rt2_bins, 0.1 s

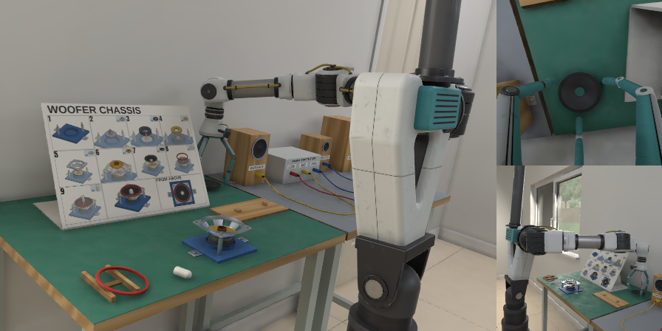R 751 -261 27, 0 0 -100, 66 76 0, 107, tips 0 -60 200, 52 30 200, -52 30 200. Base. Camera -274 763 435, 63 -75 -23, -74 -66 12

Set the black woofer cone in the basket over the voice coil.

0 128 128 128 128 128 128 98 128 128 128 128 128 128 128 128 128 128 128 128
